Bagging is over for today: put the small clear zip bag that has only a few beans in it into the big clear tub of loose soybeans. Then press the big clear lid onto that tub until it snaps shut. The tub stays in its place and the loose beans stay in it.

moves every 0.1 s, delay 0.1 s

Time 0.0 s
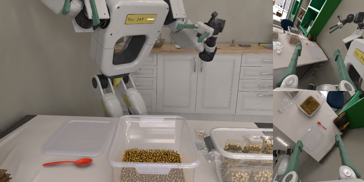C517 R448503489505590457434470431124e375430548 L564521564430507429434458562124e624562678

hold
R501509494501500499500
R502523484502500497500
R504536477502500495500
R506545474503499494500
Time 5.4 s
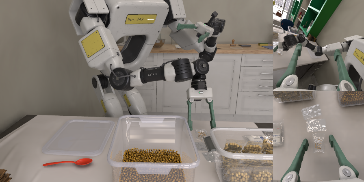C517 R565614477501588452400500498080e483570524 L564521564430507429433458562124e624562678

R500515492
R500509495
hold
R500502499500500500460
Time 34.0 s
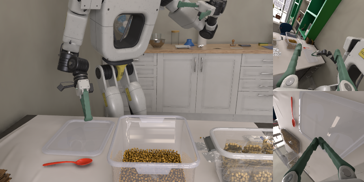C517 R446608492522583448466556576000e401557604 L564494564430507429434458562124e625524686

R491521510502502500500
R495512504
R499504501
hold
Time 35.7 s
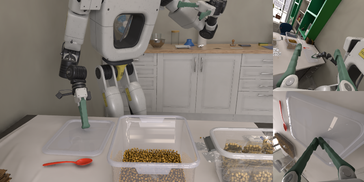C517 R443618496521584450468554578000e403555611 L564494564430507429434458562124e625524686

hold
R500502501
R501503505
R502503518e489490514
R503503533e483482526
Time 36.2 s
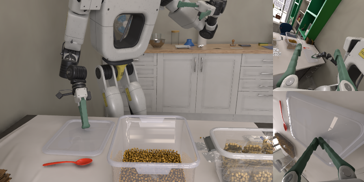C517 R443618496521584449468555577000e403555612 L564494564430507429434458562124e625524686

R504503544e481476534
R505503549e492475541
R506503550e496473541
R506503547e496473536
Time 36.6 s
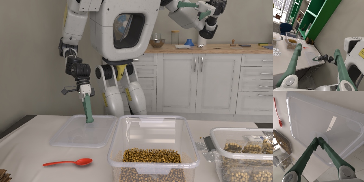C517 R445618513521584449468555577000e397545626 L564494564430507429434458562124e625524686

R504503534e498480526
R502501520
R501495510499500500500
R501488505497500498500
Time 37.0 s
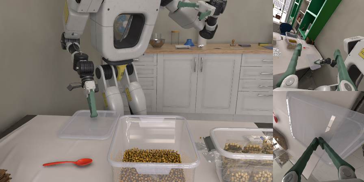C517 R447618528521584449468555577000e396537637 L564494564430507429434458562124e625524686

R502486507492500496500
R501489512489500496500e498477521
R501492510491500497500e491481513
R500496506494500498500e491489504
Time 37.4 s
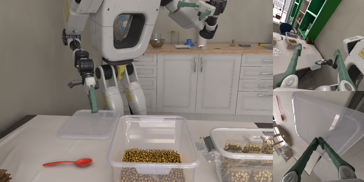C517 R447613531524577441471564571000e396530645 L564494564430507429434458562124e625524686

R500499502
R500500501499500499500
hold
R500500500
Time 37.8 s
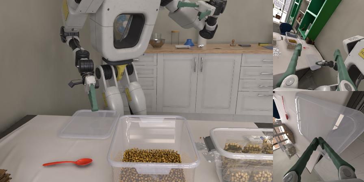C517 R448612533526573437472568568000e394526646 L564494564430507429434458562124e625524686

R500500500499500500500
R500500502493503497500
R499500505487506494500e508491511
R498500507484507494500e503491509
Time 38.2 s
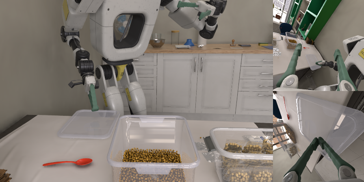C517 R447612533526570433475572565000e395526648 L564494564430507429434458562124e625524686

R498499508483506494500
R498499509482505495500e510498507
R497499511481504495500e504503500
R497498515481502495500e502504498
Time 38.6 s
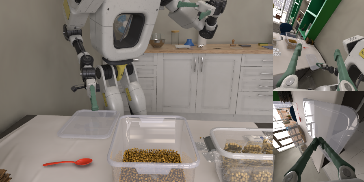C517 R447612536524549416487587547000e398523651 L564494564430507429434458562124e625524686

R496496522482500494512
R494495531482498494500
R493497539482496495526
R493499542484494495500
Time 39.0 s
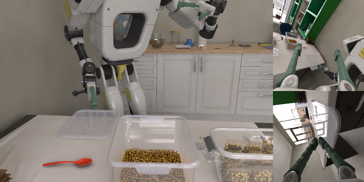C517 R445610546527522406494598521009e400524651 L564494564430507429434458562124e625524686

R493503539487494495517
R495515524491494497500
R499525507495496498500
R503523492498498499500
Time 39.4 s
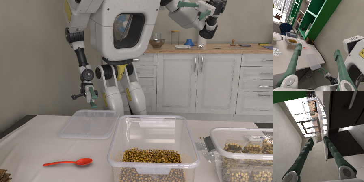C517 R442613562536502407499600502040e402529648 L564494564430507429434458562124e625524686

R507515483
R510508476
R512503473
R511500473
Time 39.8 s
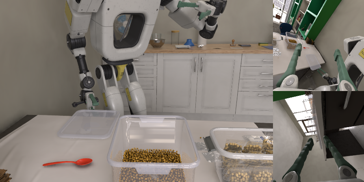C517 R445620556537499407500600499040e405537641 L564494564430507429434458562124e625524686

R510500476
R507500483
R504500490
R502500496
